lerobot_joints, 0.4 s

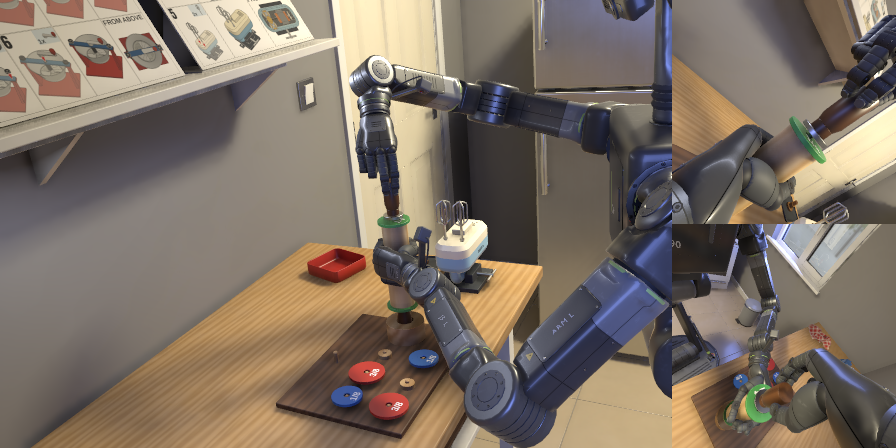R joints 98 37 -75 78 123 -90 -53, 471 -131 351, -1 0 -100, -20 98 0, 26, tips 15 26 125, 24 67 125, 7 67 125, -10 40 66, -22 40 59. L joints 44 17 -67 96 -7 -13 142, 469 -167 217, -5 -100 0, -100 5 0, 5, tips 15 -31 122, 21 -57 123, 5 -46 120, -12 -52 120, -28 -85 110. Torso joints 340. Base. Camera 196 1092 751, 29 -89 -35, -96 -26 -12
{"right_j1.pos": 97.9, "right_j2.pos": 37.1, "right_j3.pos": -74.6, "right_j4.pos": 78.2, "right_j5.pos": 123.3, "right_j6.pos": -89.9, "right_j7.pos": -53.4, "right_grip.pos": 27, "right_thumb_x.pos": 15.4, "right_thumb_y.pos": 26.1, "right_thumb_z.pos": 124.5, "right_index_x.pos": 23.9, "right_index_y.pos": 67.3, "right_index_z.pos": 125.5, "right_middle_x.pos": 6.6, "right_middle_y.pos": 67.4, "right_middle_z.pos": 125.3, "right_ring_x.pos": -9.8, "right_ring_y.pos": 40.0, "right_ring_z.pos": 65.7, "right_little_x.pos": -21.5, "right_little_y.pos": 39.6, "right_little_z.pos": 59.3, "left_j1.pos": 43.9, "left_j2.pos": 17.3, "left_j3.pos": -66.9, "left_j4.pos": 96.1, "left_j5.pos": -6.8, "left_j6.pos": -13.2, "left_j7.pos": 142.0, "left_grip.pos": 5, "left_thumb_x.pos": 15.4, "left_thumb_y.pos": -31.4, "left_thumb_z.pos": 122.0, "left_index_x.pos": 21.1, "left_index_y.pos": -56.6, "left_index_z.pos": 122.7, "left_middle_x.pos": 5.0, "left_middle_y.pos": -46.2, "left_middle_z.pos": 119.9, "left_ring_x.pos": -12.4, "left_ring_y.pos": -52.1, "left_ring_z.pos": 119.8, "left_little_x.pos": -28.0, "left_little_y.pos": -85.0, "left_little_z.pos": 109.5, "t1.pos": 339.7, "forward.pos": 0.0, "left.pos": 0.0, "turn_left.pos": 0.0}

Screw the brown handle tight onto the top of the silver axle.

{"right_j1.pos": 106.9, "right_j2.pos": 47.6, "right_j3.pos": -85.5, "right_j4.pos": 100.3, "right_j5.pos": 104.2, "right_j6.pos": -67.3, "right_j7.pos": 0.0, "right_grip.pos": 8, "right_thumb_x.pos": 17.4, "right_thumb_y.pos": 42.7, "right_thumb_z.pos": 119.6, "right_index_x.pos": 23.2, "right_index_y.pos": 59.8, "right_index_z.pos": 123.5, "right_middle_x.pos": 5.6, "right_middle_y.pos": 60.0, "right_middle_z.pos": 122.4, "right_ring_x.pos": -9.8, "right_ring_y.pos": 40.5, "right_ring_z.pos": 63.2, "right_little_x.pos": -20.5, "right_little_y.pos": 39.6, "right_little_z.pos": 57.3, "left_j1.pos": 43.7, "left_j2.pos": 17.3, "left_j3.pos": -66.9, "left_j4.pos": 95.8, "left_j5.pos": -6.9, "left_j6.pos": -12.9, "left_j7.pos": 142.0, "left_grip.pos": 0, "left_thumb_x.pos": 16.1, "left_thumb_y.pos": -56.4, "left_thumb_z.pos": 113.0, "left_index_x.pos": 20.4, "left_index_y.pos": -45.9, "left_index_z.pos": 119.4, "left_middle_x.pos": 5.0, "left_middle_y.pos": -44.9, "left_middle_z.pos": 119.2, "left_ring_x.pos": -11.9, "left_ring_y.pos": -47.9, "left_ring_z.pos": 118.2, "left_little_x.pos": -27.9, "left_little_y.pos": -85.0, "left_little_z.pos": 109.5, "t1.pos": 340.2, "forward.pos": -0.1, "left.pos": -0.1, "turn_left.pos": 0.0}
